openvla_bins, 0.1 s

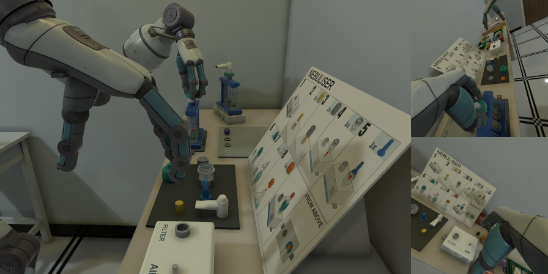R -105 29 356, 2 93 38, 100 2 -8, 119, tips 21 -14 152, 30 130 154, 6 130 155. L -48 -149 934, 3 93 36, -47 -31 82, 34, tips 22 -31 153, 30 -85 155, 6 -86 154. Base. Camera 1187, -2 -93 -38

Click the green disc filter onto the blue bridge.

128 128 128 128 128 128 255 128 128 128 128 128 128 128 128 128 128 130 129 128 128 128 42 128 128 128 128 128 128 128 128 128 128 128 128
